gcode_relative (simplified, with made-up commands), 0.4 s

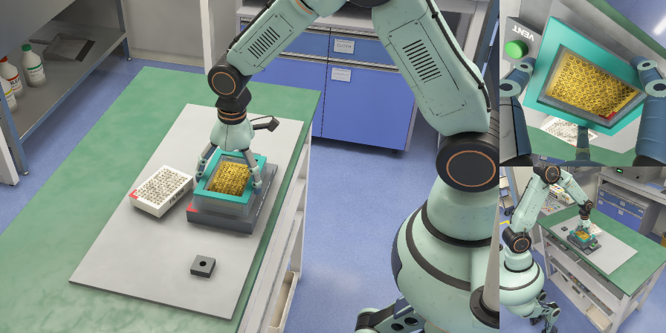R 442 -38 82, 1 0 -100, 2 100 0, 132, tips 0 -71 149, 65 38 148, -65 38 148. Base. Camera 137 881 901, 21 -74 -64, -96 -27 -1

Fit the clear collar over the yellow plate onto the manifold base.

G91 G1 X0.3 Y-0.2 Z-0.5 A-0.4 B-0.3 C0.0 S129.9
M100 (thumb) 0.0 -13.0 -2.0
M100 (index) 30.8 11.5 -4.0
M100 (middle) -31.1 11.0 -4.0
